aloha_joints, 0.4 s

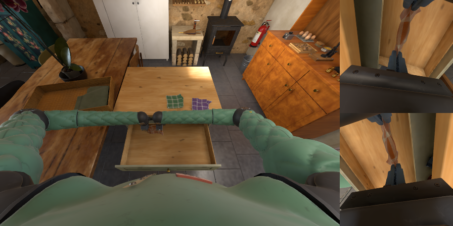R joints 50 21 -95 99 37 -75 -3, 597 84 736, 21 3 -98, 98 -1 21, 2. L joints 53 47 -100 109 38 -61 -12, 599 190 730, 21 -3 -98, -98 0 -21, 3. Torso joints 854. Base. Head 0 55. Camera 136 3 1601, 57 0 -82, 0 -100 0
[0.931, 0.818, -1.741, 1.896, 0.669, -1.069, -0.210, 0.03, 0.876, 0.369, -1.660, 1.727, 0.641, -1.313, -0.050, 0.02, 0.854, 0.000, 0.000, 0.000, 0.001, 0.959]

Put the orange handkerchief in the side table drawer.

[0.863, 0.755, -1.753, 1.745, 0.552, -0.962, -0.181, 0.05, 0.828, 0.329, -1.703, 1.579, 0.529, -1.196, -0.043, 0.00, 0.854, 0.000, 0.000, 0.000, 0.001, 0.959]
